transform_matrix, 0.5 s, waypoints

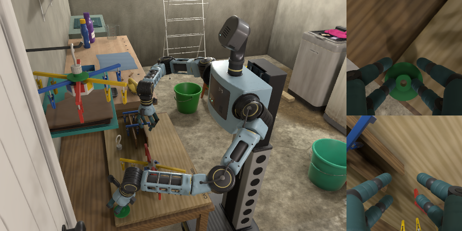R 412 -188 942, 0 2 -100, -73 69 1, 34, tips 19 -25 131, 19 25 131, -19 26 131, -19 -25 131. L 615 210 858, 26 -32 -91, -77 -63 0, 33, tips 19 25 131, 19 -24 131, -19 -20 133, -19 18 133. Base. Camera 613 944 1750, -24 -80 -54, -96 28 1
right matrix: -0.689 -0.725 -0.001 0.412 -0.725 0.689 0.015 -0.188 -0.011 0.011 -1.000 0.942; gripper: 0.034; thumb: 0.019 -0.025 0.131; index: 0.019 0.025 0.131; middle: -0.019 0.026 0.131; ring: -0.019 -0.025 0.131
left matrix: 0.577 -0.773 0.263 0.615 -0.704 -0.634 -0.320 0.210 0.414 0.000 -0.910 0.858; gripper: 0.033; thumb: 0.019 0.025 0.131; index: 0.019 -0.024 0.131; middle: -0.019 -0.020 0.133; ring: -0.019 0.018 0.133
base: 0.000 0.000 0.000

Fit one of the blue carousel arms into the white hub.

right matrix: -1.000 -0.024 0.002 0.423 -0.024 1.000 0.005 -0.304 -0.003 0.005 -1.000 0.918; gripper: 0.035; thumb: 0.019 -0.026 0.131; index: 0.019 0.026 0.131; ring: -0.019 -0.026 0.131
left matrix: 0.577 -0.773 0.263 0.615 -0.704 -0.634 -0.319 0.210 0.414 -0.001 -0.910 0.858; index: 0.019 -0.025 0.131; middle: -0.019 -0.012 0.131; ring: -0.019 0.009 0.130
